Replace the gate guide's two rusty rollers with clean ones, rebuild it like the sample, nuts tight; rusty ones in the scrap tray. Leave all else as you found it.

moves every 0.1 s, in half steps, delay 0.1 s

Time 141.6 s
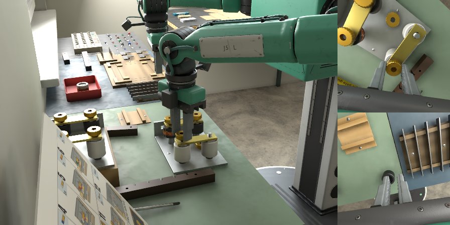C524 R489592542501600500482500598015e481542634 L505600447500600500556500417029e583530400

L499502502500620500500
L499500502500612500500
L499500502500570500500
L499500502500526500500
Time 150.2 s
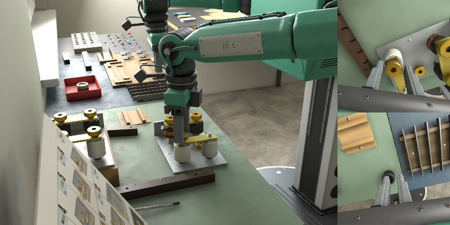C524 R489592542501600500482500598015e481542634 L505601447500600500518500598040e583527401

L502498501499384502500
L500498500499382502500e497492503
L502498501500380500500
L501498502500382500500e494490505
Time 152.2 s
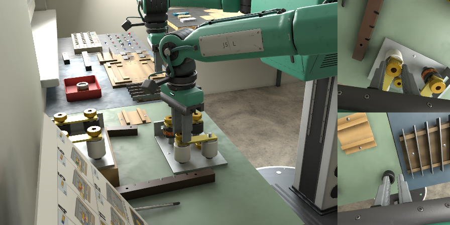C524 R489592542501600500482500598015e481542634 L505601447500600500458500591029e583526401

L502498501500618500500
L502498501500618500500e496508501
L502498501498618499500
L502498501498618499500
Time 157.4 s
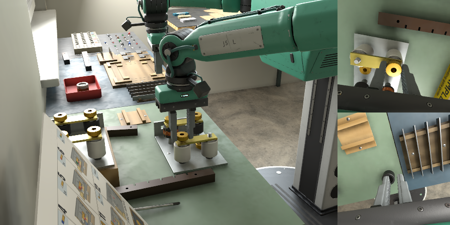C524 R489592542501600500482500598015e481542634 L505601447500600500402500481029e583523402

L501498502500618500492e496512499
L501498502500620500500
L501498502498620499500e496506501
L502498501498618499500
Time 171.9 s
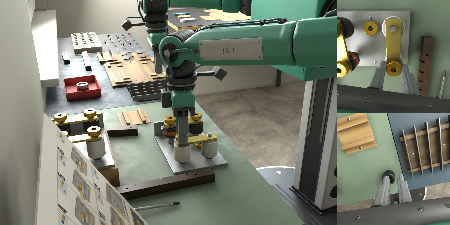C524 R489592542501600500482500598015e481542634 L505602447500600500507500400029e583531400

hold
hold
L501498502500524500500
L501498502500546500500
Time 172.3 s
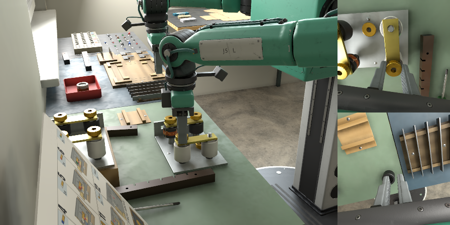C524 R489592542501600500482500598015e481542634 L505602447500600500504500400029e583531400

L501498502499546502500
L501498502499536502500
L501498502500524500500
L501498502500516500500
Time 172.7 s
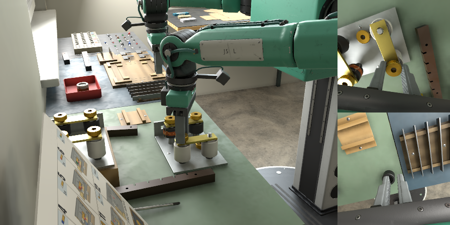C524 R489592542501600500482500598015e481542634 L505602447500600500475499403029e584532400

L501498502500510500500
hold
hold
L501498502500500500511
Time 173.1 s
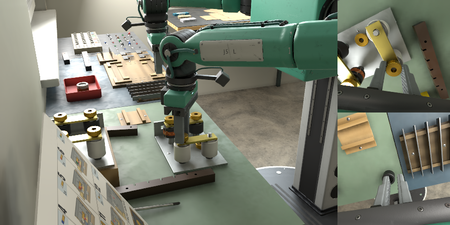C524 R489592542501600500482500598015e481542634 L505602447500600500468500405029e583533400

hold
hold
hold
L502496501500492500500
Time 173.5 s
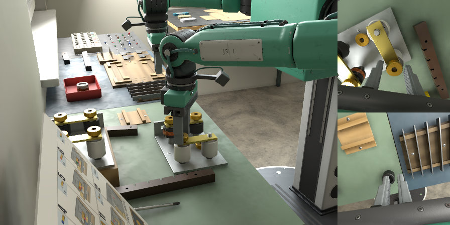C524 R489592542501600500482500598015e481542634 L505602447500600500468500405040e583533400

L502478501500454500500e499486502
L502458501500410500500e501474502
L508450509500392500500e501470504
L514452517500388500500e503474503
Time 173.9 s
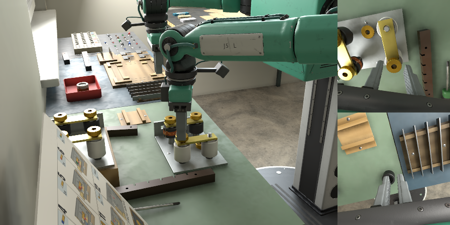C524 R489592542501600500482500598015e481542634 L505597447500600500502500400040e584530400

L524464530500388500500e503478503
L532478539500386500500e504484501
L535490544500388500500e502488501
L535498544500388500500e499486502
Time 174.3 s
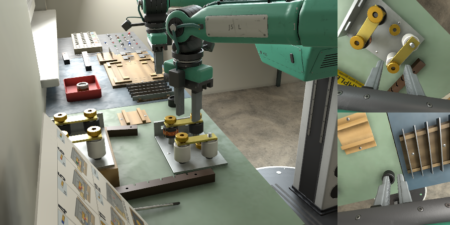C524 R489592542501600500482500598015e481542634 L510590453500600500577500436040e585525400

L532504539500388500500e496484505
L527510534500388500500e494490505
L521514525500386500500e493496504
L514518517502394501500e493498504
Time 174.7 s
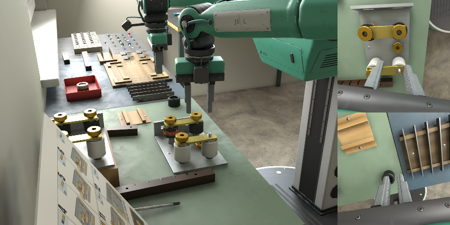C524 R489592542501600500482500598015e481542634 L516591461500600500599500516040e585521401

L508512509502434501500
L503502503500478500500
hold
hold
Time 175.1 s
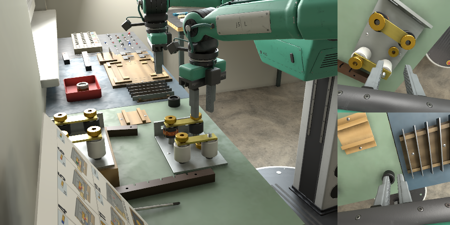C524 R489592542501600500482500598015e481542634 L518593463500600500578500562040e584521401

L499510502
L499526502
L500550500
L500570500
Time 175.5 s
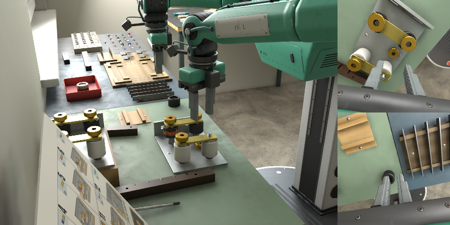C524 R489592542501600500482500598015e481542634 L518596464500600500578500562040e584522401

L502576501
L502572501e482530503
L501552502
L501528502
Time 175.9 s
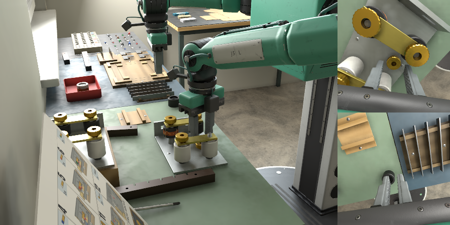C524 R489592542501600500482500598015e481542634 L518612463500600500578500562040e580530401

L502510501
hold
hold
hold
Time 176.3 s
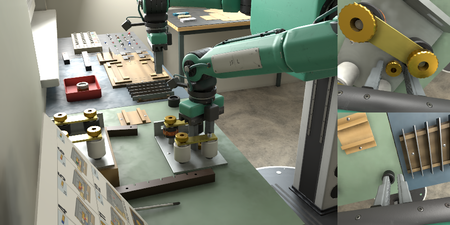C524 R489592542501600500482500598015e481542634 L518617463500600500578500562040e580531402

L501498502500500500460
hold
hold
hold
L502492501
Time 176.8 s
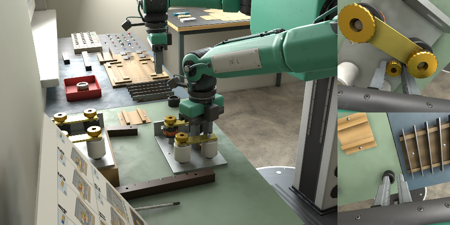C524 R489592542501600500482500598015e481542634 L518617464500600500578500562029e579531402

L502484501
L500464500
L502438501
L502420501e512462502
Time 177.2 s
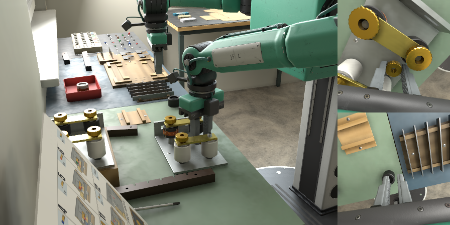C524 R489592542501600500482500598015e481542634 L518611463500600500578500562029e580530401

L501412502e511458504
L502422501500476500500e515466500
L504448495500436500500e513476500
L505466489500408500500e513480500
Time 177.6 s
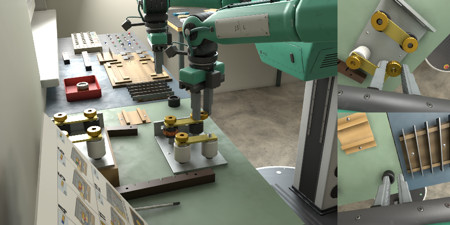C524 R489592542501600500482500598015e481542634 L518594463500600500569500572029e584522401

L507474485500398500500e513484500
L507476483500396500500e518484497
L508480481500398500500e518486497
L509480478500398500500e520488496
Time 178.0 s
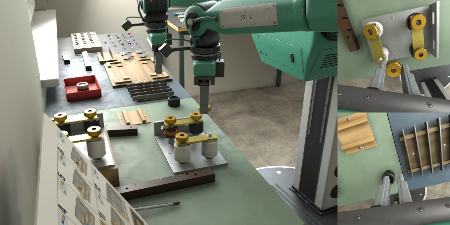C524 R489592542501600500482500598015e481542634 L519589460500600500500500600029e588518401

L509482478500398500500e523488494
L508486480500398500500e520488496
L508490481500398500500e518490497
L507492483499398502500e515492498
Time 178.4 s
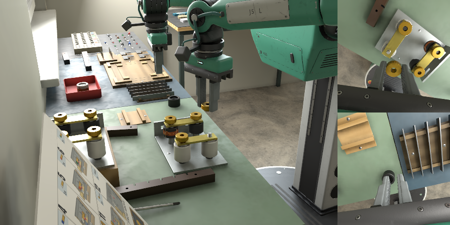C524 R489592542501600500482500598015e481542634 L521586455500600500430500571029e593515400

L509498484499398502500e515490498
L507502490500398500500
L504506495500398500500
L501506498500422500500
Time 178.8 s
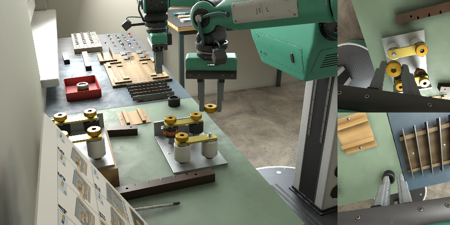C524 R489592542501600500482500598015e481542634 L522586452500600500400500501029e596513400

L502504501500460500500
L502500501
hold
hold
L502520501
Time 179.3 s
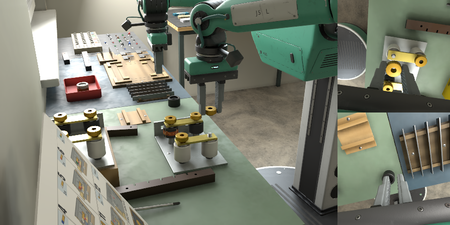C524 R489592542501600500482500598015e481542634 L522587451500600500403500475029e596513400

L502544501e487510500
L501550502499500502500
L501542502
L502534501
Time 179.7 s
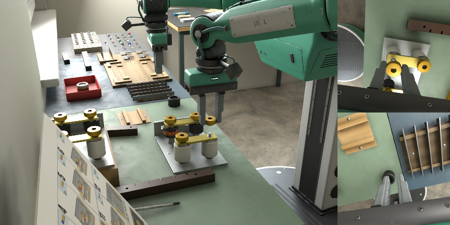C524 R489592542501600500482500598015e481542634 L522595452500600500403500474029e594515400

L502524501500508500500
L501512502500550500500
L501502502500594500500e496508499
L501502502500614500500
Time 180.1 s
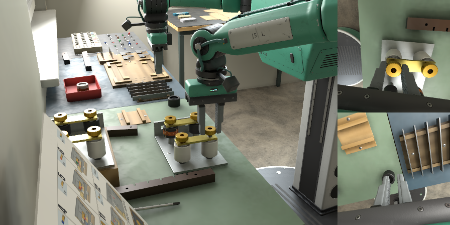C524 R489592542501600500482500598015e481542634 L522600452500600500400500490029e593518399

L501502502500618500500e496510499
L501502502500618500500
L502502501498618499500
L502502501498620499500e496510499
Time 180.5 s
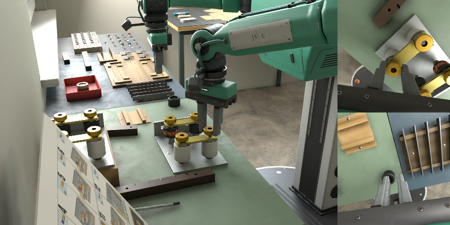C524 R489592542501600500482500598015e481542634 L522600452500600500428499569029e593520398

L502502501498620499500
L502502501498620499500e494508500
L502502501498618499500
L502502501498618499500e493504502
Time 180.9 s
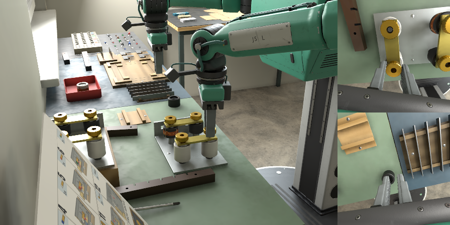C524 R489592542501600500482500598015e481542634 L522600452499600500510500600029e594522398

L502502501498618499500
L502502501498618499500
L502502501498618499500e496508499
L502502501500618500500
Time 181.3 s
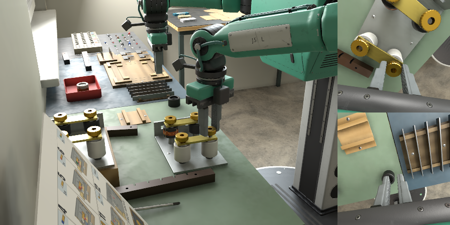C524 R489592542501600500482500598015e481542634 L522600452500600500583500555029e593524397

L502502501500620500500e498506499
L502502501500618500500
L502502501498618499500e496506499
L500502500499618502500
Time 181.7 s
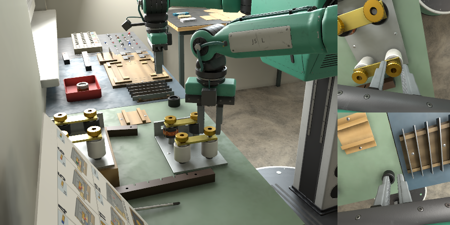C524 R489592542501600500482500598015e481542634 L522600452500600500595500470029e594525397

L500502500500618500500e498504499
L500502500500618500500
L500502500500620500500
L500502500499620502500e498506499
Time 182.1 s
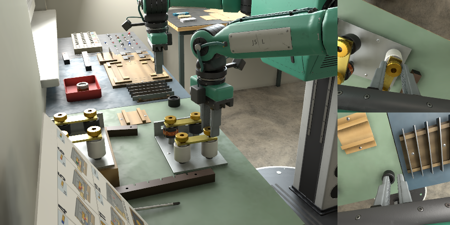C524 R489592542501600500482500598015e481542634 L522601452500600500537500407029e594526397

L500502500499612502500
L500502500500568500500
L499502502500524500500
hold
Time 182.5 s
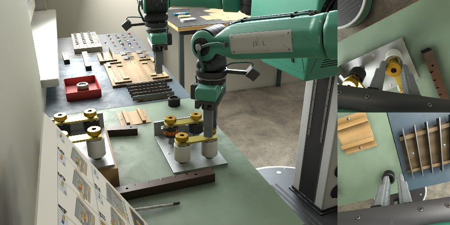C524 R489592542501600500482500598015e481542634 L522601452500600500465500406029e594527397

hold
L502498501
hold
hold
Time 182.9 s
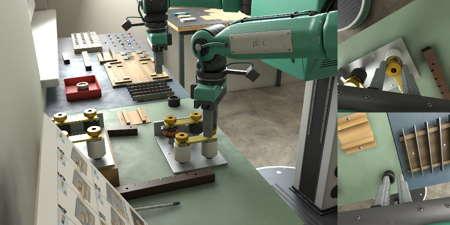C524 R489592542501600500482500598015e481542634 L522601452500600500463500407029e594527396

hold
L499500502500452500512
L499502502500402500500e493498502
L499500502500386500500
L502498501500384500500e495496503
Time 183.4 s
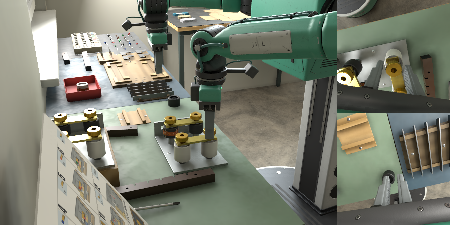C524 R489592542501600500482500598015e481542634 L522601452500600500499500400041e594527397

L502498501500382500500
L501498502500384500500e495494503
L501498502500384500500
L501498502499382502500e497490503
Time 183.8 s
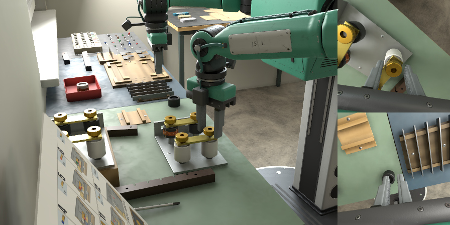C524 R489592542501600500482500598015e481542634 L522601452500600500576500436041e594526397

L502498501500384500500
L502498501500384500500
L502498501500384500500e495494503
L502498501500382500500
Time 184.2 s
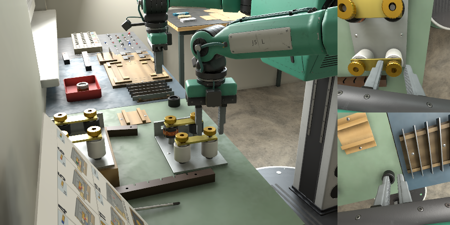C524 R489592542501600500482500598015e481542634 L522601452500600500598500519041e594525397

L499496502500382500500e495492503
L501498502500384500500
L502498501500384500500e497490503
L502498501500384500500
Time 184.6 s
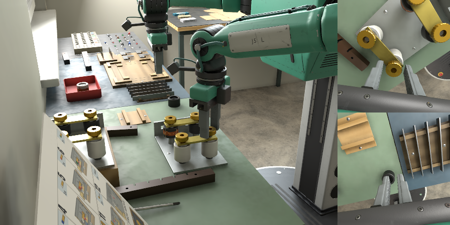C524 R489592542501600500482500598015e481542634 L522601452500600500547500588041e593523398

L499498502499384502500
L502500501500382500500e495494503
L502498501502382501500
L502496501501384502500e496490505
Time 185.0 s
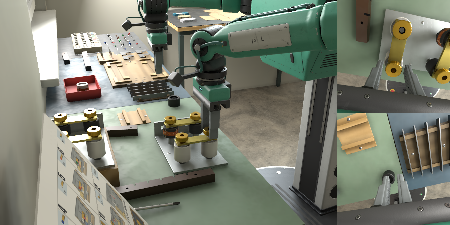C524 R489592542501600500482500598015e481542634 L522601452500600500461500592041e593521398

L502498501500384500500
L501498502500384500500
L501498502500382500500e495494503
L502498501499390502500
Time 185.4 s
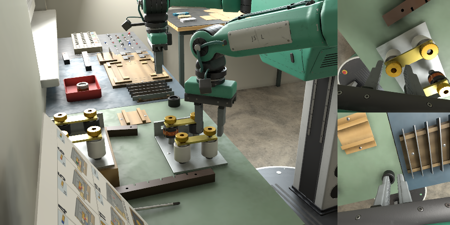C524 R489592542501600500482500598015e481542634 L522601452500600500404500529041e593520398

L502498501499432502500
L502498501500476500500
hold
hold
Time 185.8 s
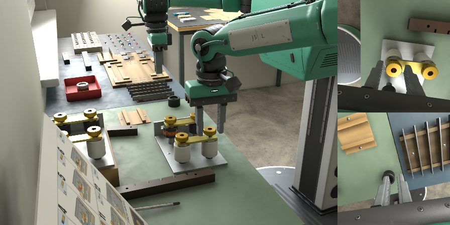C524 R489592542501600500482500598015e481542634 L522601452500600500403500476041e593519399

L501498502500552500481e498498501
L501498502500602500500
L501498502500616500500e496508499
L501498502500616500500
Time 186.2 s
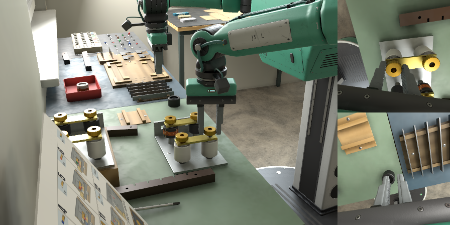C524 R489592542501600500482500598015e481542634 L522601452500600500401500513030e593519399

L501498502500618500500e496510499
L502498501500618500500
L502498501500618500490e498506499
L502498501498620499500
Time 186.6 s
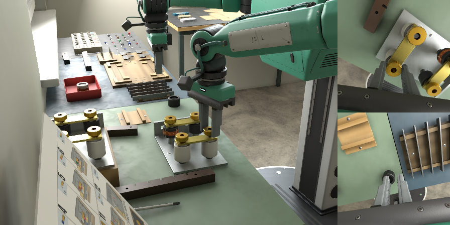C524 R489592542501600500482500598015e481542634 L522601452500600500448499585029e593522398

L502498501498618499500e496504501
L502498501500618500500
L502498501498616499500
L502498501498618499500e496506499
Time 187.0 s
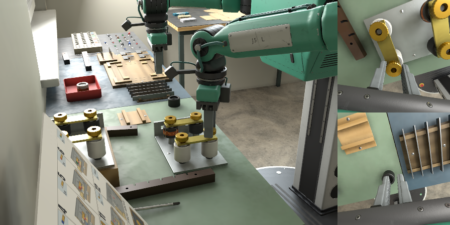C524 R489592542501600500482500598015e481542634 L522601452500600501535499594029e594523398

L502498501500620500500
L502498501499620502500e495502503
L502498501499618502500
L502498501498618499500
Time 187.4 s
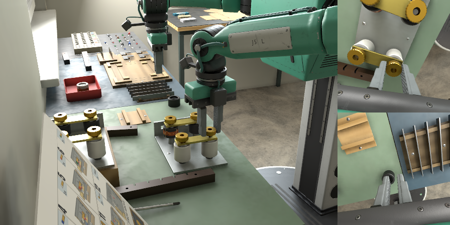C524 R489592542501600500482500598015e481542634 L522601452500600501595500531029e594524397

L502498501498618501500e496506501
L502498501499618502500
L502498501500618500500e496506501
L502498501500618500500
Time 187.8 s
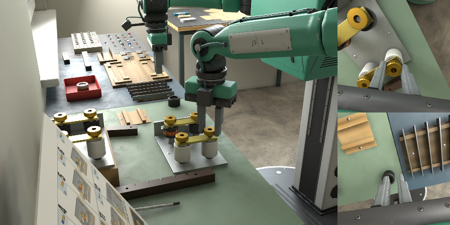C524 R489592542501600500482500598015e481542634 L522601452500600500584500445029e594526397

L501498502500620500500e496504501
L501498502500618500500
L501498502500618500500e498506499
L502498501500610500500
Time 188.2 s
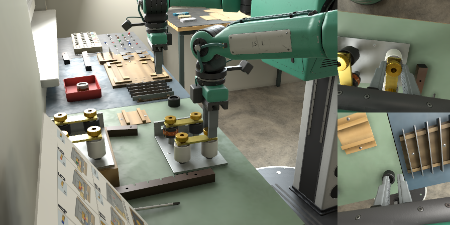C524 R489592542501600500482500598015e481542634 L522601452500600500498500400029e594527397

L501498502500568500500
hold
hold
L501498502500500500500
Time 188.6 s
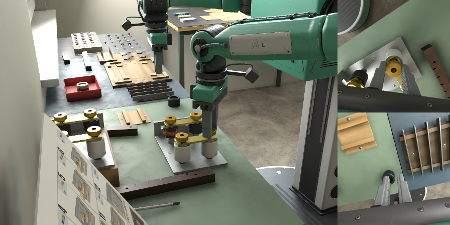C524 R489592542501600500482500598015e481542634 L522601452500600500458500409029e594528396

hold
L501498502500492500511
L501498502500450500500e495492503
L501498502500406500500
L500498500500386500500e495494503
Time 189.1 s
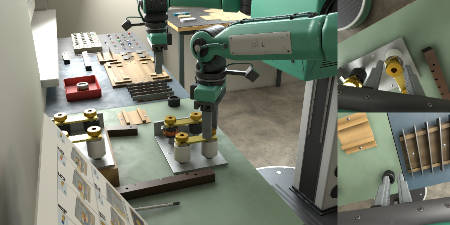C524 R489592542501600500482500598015e481542634 L522601452500600500473500404040e594527397

L502500501500382500500
L502498501500382500500e498496501
L502498501500380500500
L502498501500382500500e494490505
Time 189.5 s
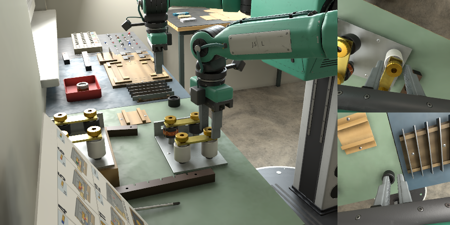C524 R489592542501600500482500598015e481542634 L522601452500600500557500418040e594526397

L501498502500382500500
L501496502500382500500
L502498501500382500500e495496503
L502500501500382500500
